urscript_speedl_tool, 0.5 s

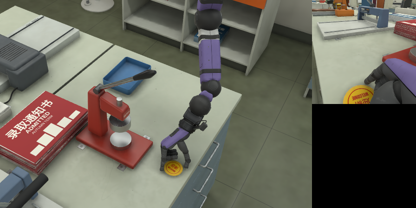R 107 1069 812, 11 82 -56, -98 0 -19, 45, tips 16 3 122, 15 91 122, 6 36 86, -8 31 78, -18 32 70. Base. Camera 1083, 3 69 73, 100 -4 0

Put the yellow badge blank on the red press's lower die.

speedl(in_tool([-0.002, 0.001, 0.008, 0.00, 0.00, 0.00]), a=5)
rq_move(148)
set_thumb([-0.001, 0.010, -0.013])
set_index([-0.001, -0.010, -0.010])
set_middle([0.000, 0.000, 0.000])
set_ring([0.000, 0.000, 0.000])
set_little([0.000, 0.000, 0.000])
set_base([0.000, 0.000, 0.000])
